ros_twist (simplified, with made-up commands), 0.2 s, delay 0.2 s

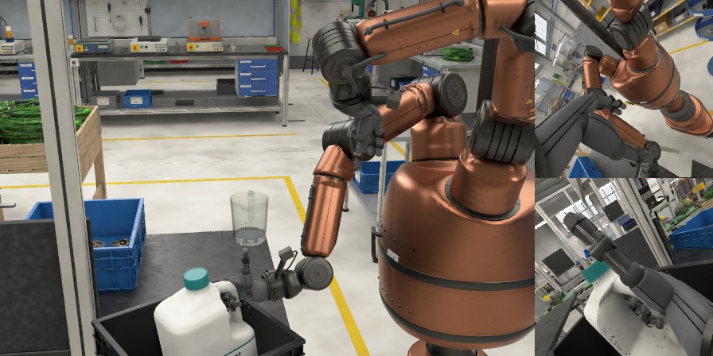R 601 236 286, 66 74 -14, 74 -67 -5, 16, tips 103 3 28, 17 34 63, 4 30 57, -14 26 49. L 336 294 594, -2 -1 -100, 56 83 -2, 74, tips 13 4 104, 20 -83 105, 5 -83 105, -8 -34 55. Camera 614 1250 897, -11 -94 -33, -99 11 0

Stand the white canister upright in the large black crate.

right_twist: {linear: {x: -0.006, y: -0.005, z: -0.009}, angular: {x: -0.06, y: 0.05, z: 0.02}}
right_gripper: {position: 0.018}
right_thumb: {thumb_x: 0.000, thumb_y: 0.000, thumb_z: 0.000}
right_index: {index_x: 0.000, index_y: 0.000, index_z: 0.000}
right_middle: {middle_x: 0.000, middle_y: 0.000, middle_z: 0.000}
right_ring: {ring_x: 0.000, ring_y: 0.000, ring_z: 0.000}
left_twist: {linear: {x: 0.000, y: 0.000, z: 0.000}, angular: {x: 0.00, y: 0.00, z: 0.00}}
left_gripper: {position: 0.075}
left_thumb: {thumb_x: 0.000, thumb_y: 0.000, thumb_z: 0.000}
left_index: {index_x: 0.000, index_y: 0.000, index_z: 0.000}
left_middle: {middle_x: 0.000, middle_y: 0.000, middle_z: 0.000}
left_ring: {ring_x: 0.000, ring_y: 0.000, ring_z: 0.000}
